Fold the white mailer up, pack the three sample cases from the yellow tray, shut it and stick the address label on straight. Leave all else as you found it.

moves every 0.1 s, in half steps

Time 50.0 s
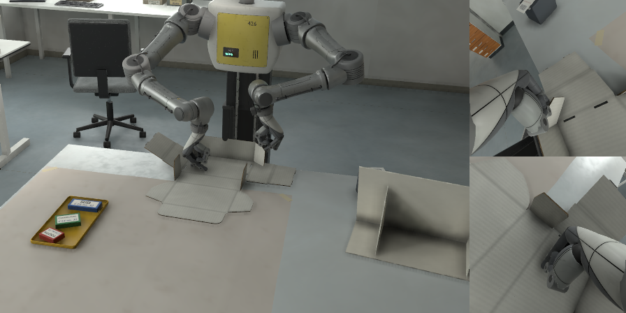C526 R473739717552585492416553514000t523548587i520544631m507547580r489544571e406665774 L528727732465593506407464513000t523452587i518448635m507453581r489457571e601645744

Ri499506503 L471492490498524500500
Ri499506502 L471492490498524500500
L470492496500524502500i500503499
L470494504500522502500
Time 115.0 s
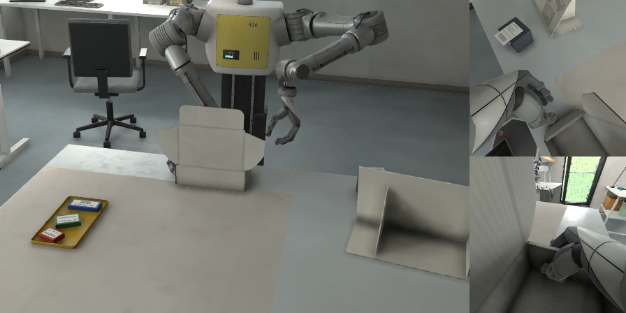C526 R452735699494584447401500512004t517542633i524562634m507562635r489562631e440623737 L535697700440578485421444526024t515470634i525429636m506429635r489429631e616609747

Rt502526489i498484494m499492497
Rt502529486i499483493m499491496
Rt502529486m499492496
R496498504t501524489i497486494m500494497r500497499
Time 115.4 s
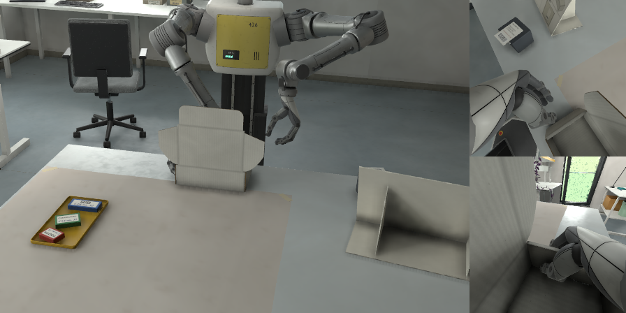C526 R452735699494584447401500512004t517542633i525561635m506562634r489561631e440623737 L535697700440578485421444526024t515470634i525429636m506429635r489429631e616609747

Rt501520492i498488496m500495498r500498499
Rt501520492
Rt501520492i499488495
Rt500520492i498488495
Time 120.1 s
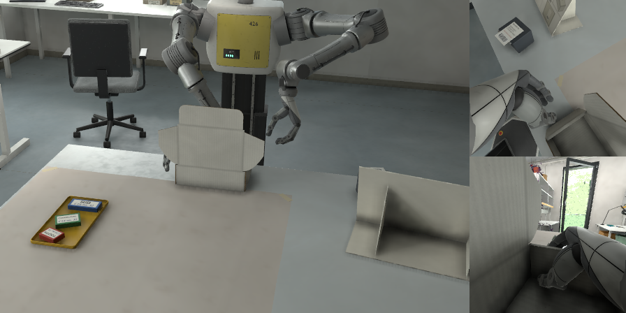C526 R449733698461571442409460512045t514520634i524582635m507582635r488582631e450639737 L535697700439578485421444526024t515470634i525429636m506429635r489429631e615608746

hold
hold
R492524499482500505500
R492520501486500505500
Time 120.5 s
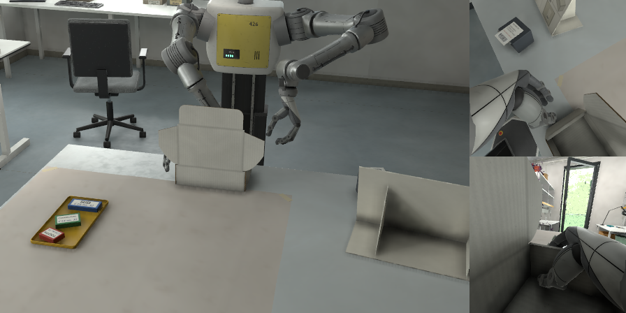C526 R449733698461572443409460511045t514520634i524582635m507582635r488582631e449639737 L535697700440578485421444526024t515470634i525429636m506429635r489429631e615609746

R494514502490500503500
R498506500494500502500
R506498500496500496500
R512486501499500488500
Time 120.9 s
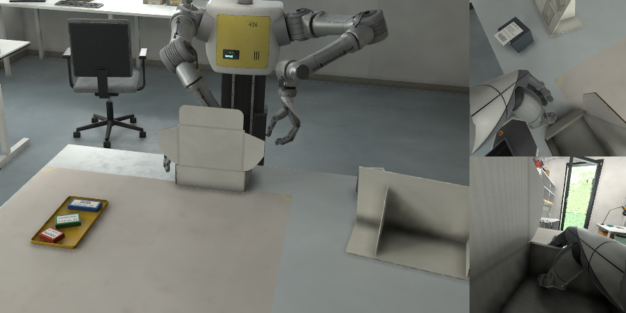C526 R450733698464576446408463510045t514520634i524582635m507582635r488582631e448637737 L535697700440578485421444526024t515470634i525429636m506429635r489429631e615608746

R512464507504502480500
R507444515508502473500
R500430522509504467500
R494426526511506463500
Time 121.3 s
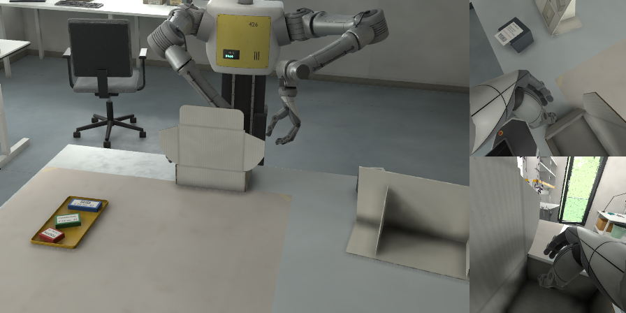C526 R452722702479585451402482510045t514520634i524582635m507582635r488582631e438624737 L535697700439578485421444526024t515470634i525429636m506429635r489429631e616608747

R490426525511504461500
R486430525511502461500
R474438524511498461500
R462448525509494461500
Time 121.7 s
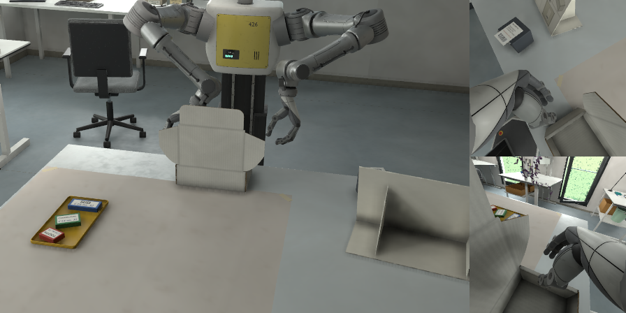C526 R449709707504591458401509510045t514520634i524582635m507582635r488582631e417608743 L535697700439578485421444526024t515470634i525429636m506429635r489429631e616608747

R452456522507492460500
R446462520505488462500
R444468520505486462500
R444470520505486462500
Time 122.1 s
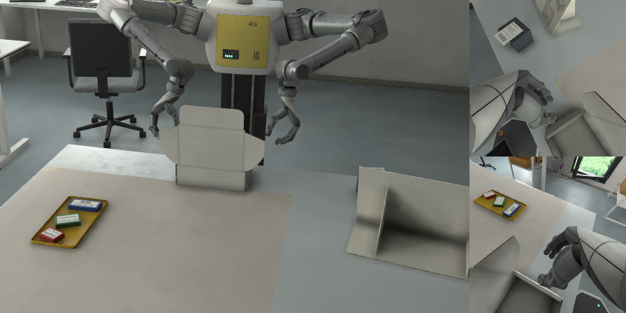C526 R440701711532587463407536503045t514520634i524582635m507582635r488582631e390601760 L535697700440578485421444526024t515470634i525429636m506429635r489429631e616608747

R444470518505486462500
R449472516503488464500
R467482512502492476500
hold
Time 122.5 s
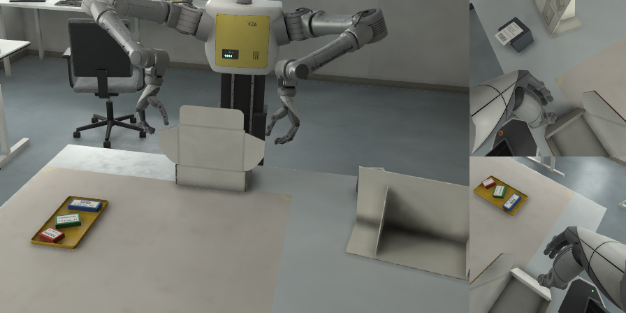C526 R432696714552579468416554498045t514520634i524582635m507582635r488582631e372601779 L534697700440578485421444526024t515470634i525429636m506429635r489429631e616608747

hold
hold
R502498502
R494500506498498502500 L504498504
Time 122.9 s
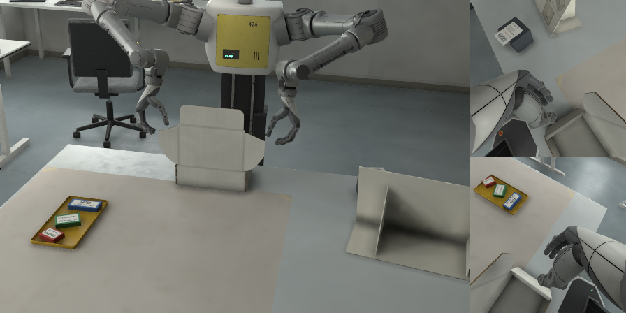C526 R432696713552579468416554498045t514520634i524582635m507582635r488582631e372601780 L535697700440578485421444526024t515470634i525429636m506429635r489429631e615608746

R459514507497488510500 L524492504500498500500
R425530510497478518500 L548488504500494500500
R409536511494474522500e479506533 L558486502500492500500
R407536511492472523500 L560488503500492500500
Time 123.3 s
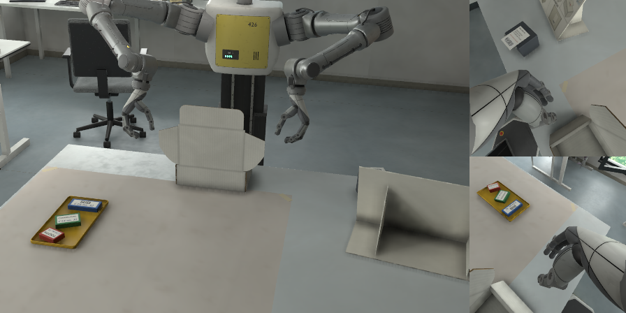C526 R416703715547584473412543482045t514520634i524582635m507582635r488582631e368602785 L544695700440578482420444522024t515470634i525429636m506429635r489429631e622607751

R407536509494472524500 L560488503500494500500
R407536509494474524500 L560486501500494500500
R407538511494474524500 L560486501500492500500
R413534511494474522500 L556488502500492500500
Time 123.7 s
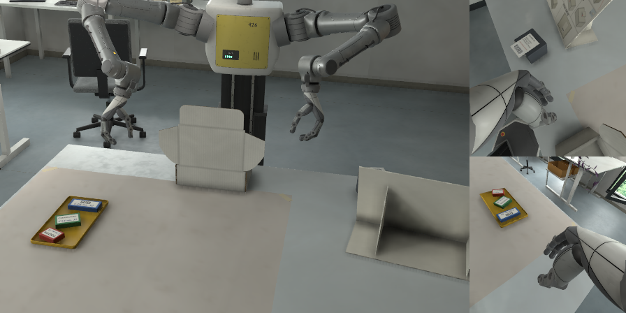C526 R396712717537591479411527462045t514520634i524582635m507582635r488582631e363605793 L557692699441578479419444518024t515470634i525429636m506429635r489429631e630606759

R443520510497484514500 L536492503
R480506504
hold
hold
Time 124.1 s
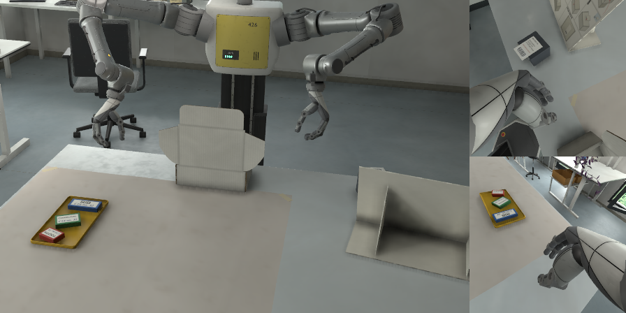C526 R391714718534592480412523458045t514520634i524582635m507582635r488582631e361606796 L560692699441578479419444517024t515470634i525429636m506429635r489429631e633606762

hold
hold
R504496504 L502498504
R506496502 L504498504
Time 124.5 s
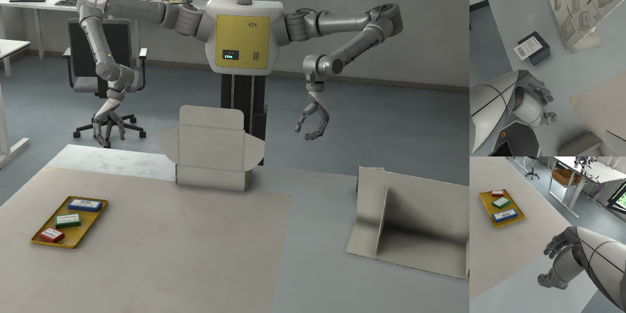C526 R391713718534592480412523458045t514520634i524582635m507582635r488582631e361606796 L560692700441578479419444517024t515470634i525429636m506429635r489429631e633606762

hold
L502498502
hold
hold
B500498502
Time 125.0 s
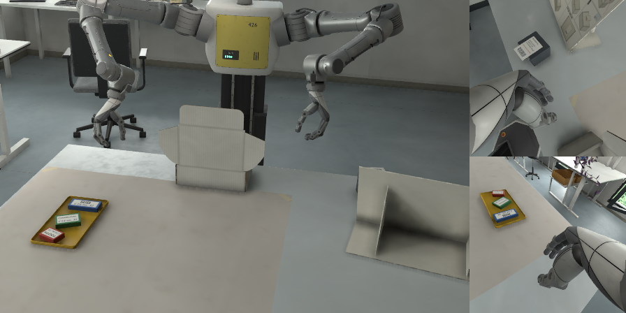C526 R391713717534592480412523458045t514520634i524582635m507582635r488582631e361606796 L560692700441578479419444517024t515470634i525429636m506429635r489429631e633606762

B499492508
B497482518
B496472528
B495463537
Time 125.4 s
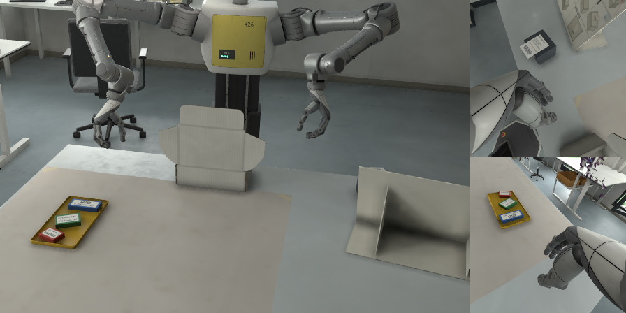C526 R392713712535592482415523453045t514520634i524582635m507582635r488582631e358606790 L562692705443578475418444512024t515470634i525429636m506429635r489429631e630606770

B494454546
B493446553
B493440560
B494436565
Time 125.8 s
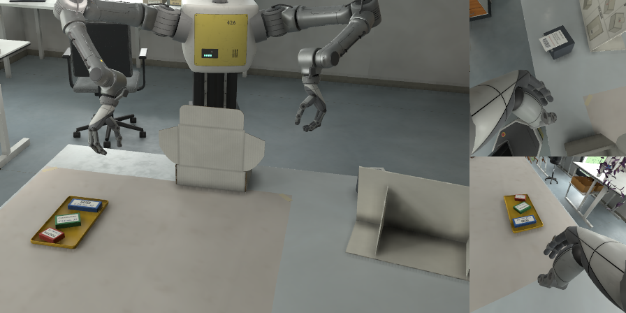C526 R392713699538592488424523440045t514520634i524582635m507582635r488582631e347606772 L561692719448578466417444499024t515470634i525429636m506429635r489429631e619606793

B494433568
B493431568
B493431568
B493433568
